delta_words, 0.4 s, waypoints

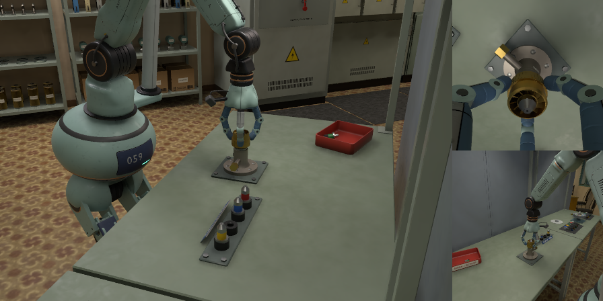R 39 442 1080, 0 100 0, 7 0 100, 46, tips 0 -31 147, 27 16 147, -27 16 147. Base. Camera 546, 0 41 91, 100 0 0

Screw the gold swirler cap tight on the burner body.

R down 1 cw 41 close 19t500534481i461478472m540477471 B500500500
